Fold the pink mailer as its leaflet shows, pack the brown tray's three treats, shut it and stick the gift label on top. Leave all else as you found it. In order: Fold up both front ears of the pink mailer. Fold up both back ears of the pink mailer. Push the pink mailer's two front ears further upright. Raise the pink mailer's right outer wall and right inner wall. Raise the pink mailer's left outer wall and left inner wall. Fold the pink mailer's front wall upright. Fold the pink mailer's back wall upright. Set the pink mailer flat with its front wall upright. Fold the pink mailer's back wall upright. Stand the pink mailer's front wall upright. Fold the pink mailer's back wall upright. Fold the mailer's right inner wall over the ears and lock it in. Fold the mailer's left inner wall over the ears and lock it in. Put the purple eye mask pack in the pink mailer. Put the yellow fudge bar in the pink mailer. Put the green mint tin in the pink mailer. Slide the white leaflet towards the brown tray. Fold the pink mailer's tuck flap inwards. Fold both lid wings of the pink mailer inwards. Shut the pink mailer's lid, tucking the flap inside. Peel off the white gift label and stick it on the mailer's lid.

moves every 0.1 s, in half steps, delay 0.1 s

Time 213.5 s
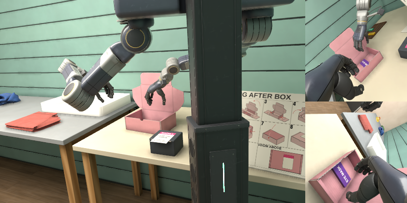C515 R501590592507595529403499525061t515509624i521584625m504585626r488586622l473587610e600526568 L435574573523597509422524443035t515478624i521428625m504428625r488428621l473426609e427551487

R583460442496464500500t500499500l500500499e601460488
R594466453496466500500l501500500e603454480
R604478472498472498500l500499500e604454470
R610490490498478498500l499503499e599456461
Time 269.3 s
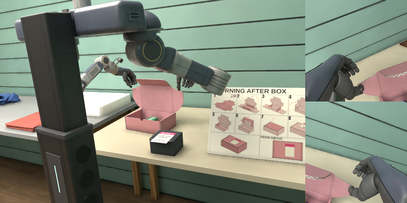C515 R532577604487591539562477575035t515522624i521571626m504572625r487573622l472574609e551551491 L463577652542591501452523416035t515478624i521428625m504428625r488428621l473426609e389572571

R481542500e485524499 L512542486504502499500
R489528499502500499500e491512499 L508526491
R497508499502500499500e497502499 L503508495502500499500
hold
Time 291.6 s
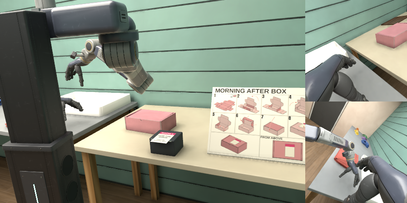C515 R393553591478597514420474554090t515495624i520600625m504600625r487600622l473600605e481550533 L372607628541591491432524431096t515512623i521395625m504394625r488393622l472396602e341564541

E466503
E432506
E401510
E380512
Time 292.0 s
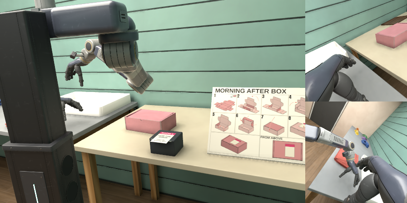C515 R393553591478597515420474554090t515495624i520600625m504600625r487600622l473600605e481550533 L372607628541591491432524431096t515512623i521395625m504394625r488393622l472396602e341564541

E376513
E389511
E418508
hold
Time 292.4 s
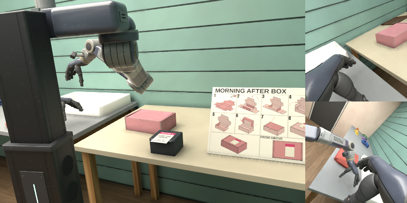C515 R393553591478597515420474554090t515495624i520600625m504600625r487600622l473600605e481550533 L372607628541591491432524431096t515512623i521395625m504394625r488393622l472396602e341564541

hold
hold
hold
hold
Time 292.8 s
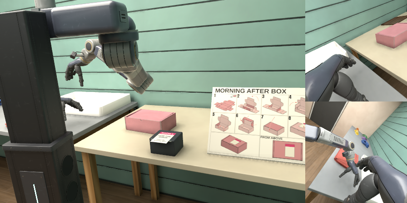C515 R393553591478597515420474554090t515495624i520600625m504600625r487600622l473600605e481550533 L372607628541591491432524431096t515512623i521395625m504394625r488393622l472396602e341564541

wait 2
L543494476506496500500t500494502i500507501m500506500r500506500l500505503
L584488456510494499500t500488502i500512501m500511500r500512500l501509505
L602484446510492499500t500489501m500511500l501509504
L600482447510492499500t500489500i501506499m500511500r500511500l501509504
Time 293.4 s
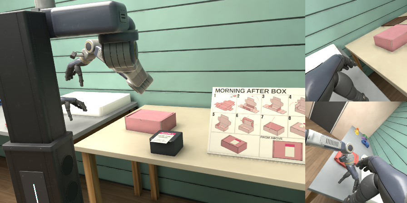C515 R393553591478597514420474554090t515495624i520600625m504600625r487600622l473600605e481550533 L386605621542591498435528430082t515502625i520407626m504404625r488404622l472404607e345574529

L600484447511492498500t500491499i501507499m500512500r500511500l500507503
L599486449511492498500t500490500i500510500m500512500r500511500l500514502
L600486450511492498500t500489500i500510500m500512500r500511500l500513501e533528447
L600484450511492498500t500488500i500511500m500512500r500512500l500510500
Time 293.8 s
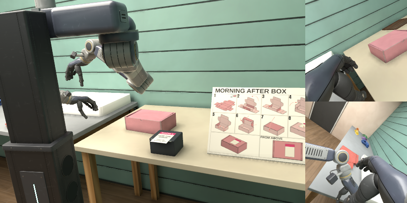C515 R393553591478597514420474554090t515495624i520600625m504600625r487600622l473600605e481550533 L408603611542590508440535428058t515490625i521417626m504418626r488417622l473419610e354583516

L599484449510492499500t500490500i500511500m500512500r500512500l500509499
L600486447510492499500t500491500i500511500m500506500r500506500l500504500
L597488447511492498500t500496500i500506500m500505500r500505500l500504500
L596488443511492498500t500497500i500503500l500502500
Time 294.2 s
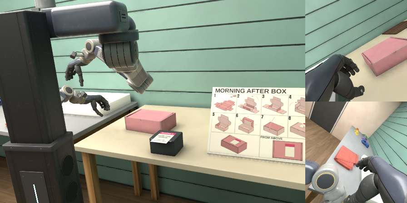C515 R393553591478597515420474554090t515495624i520600625m504600625r487600622l473600605e481550533 L427600602542589517444540427036t515480625i521429626m504428626r488427622l473426609e359586508

L592490438513492499500t500500499i500502500m500501500
L590494432513492499500t501494499i500504499m500502499
L583496428511492501500t500497500i500500499m500500499
L578498422511490501500t500496500i500502500m500501500
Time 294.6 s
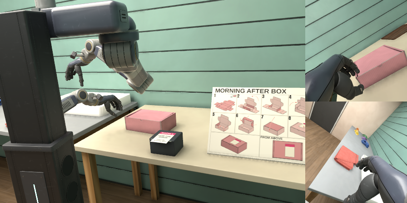C515 R393553591478597515420474554090t515495624i520600625m504600625r487600622l473600605e481550533 L449598586541587528449547428029t515475624i521433625m504431625r488430622l473428609e366588496

L571502417511490498500t500500501i500498500m500499500
L566504411511492498500t500501500
L559506406513492499500
L555508405513490499500
